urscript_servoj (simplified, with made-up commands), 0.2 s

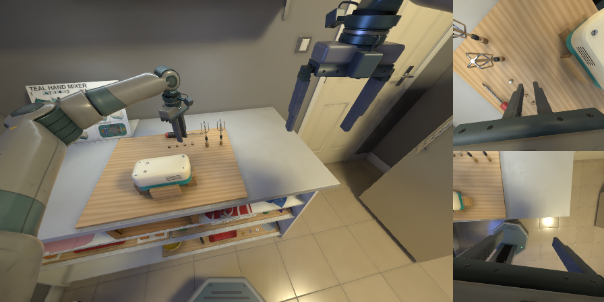R joints 126 47 -92 117 -56 100 -107, 451 -225 1194, 0 0 -100, 0 -100 0, 128. L joints 90 33 -83 83 89 -96 -61, 690 206 967, -1 0 -100, -93 37 0, 25. Torso joints 673. Base. Camera 139 0 1403, 73 0 -69, 0 -100 0
right: servoj([2.2075, 0.8193, -1.5972, 2.0456, -0.9799, 1.7532, -1.8646])
right: rq_move(0)
left: servoj([1.5666, 0.5716, -1.4524, 1.4520, 1.5568, -1.6842, -1.0713])
left: rq_move(205)
set_torso([0.673])
set_base([0.000, 0.000, 0.0000])

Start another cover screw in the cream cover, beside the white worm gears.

right: servoj([2.2088, 0.8189, -1.5966, 2.0433, -0.9779, 1.7550, -1.8654])
left: servoj([1.5504, 0.5384, -1.4743, 1.3300, 1.5300, -1.6423, -0.7082])
set_torso([0.671])
set_base([0.000, 0.000, 0.0002])
